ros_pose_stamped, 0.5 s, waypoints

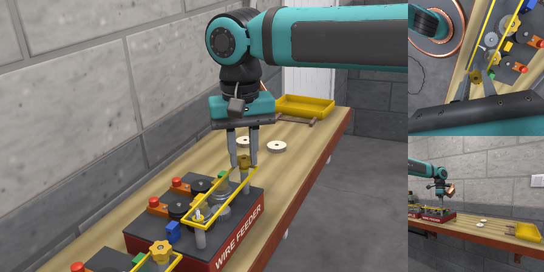R 410 -74 1007, 0 0 -100, 87 49 1, 26. Camera 177 509 1350, 43 -80 -42, -90 -43 -9
pose: {position: {x: 0.4100, y: -0.0738, z: 1.0070}, orientation: {x: 0.503, y: 0.864, z: 0.003, w: 0.001}}
gripper: {position: 0.0257}

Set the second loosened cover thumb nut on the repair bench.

pose: {position: {x: 0.4092, y: -0.0734, z: 1.0100}, orientation: {x: -0.075, y: 0.997, z: -0.002, w: 0.003}}
gripper: {position: 0.0000}
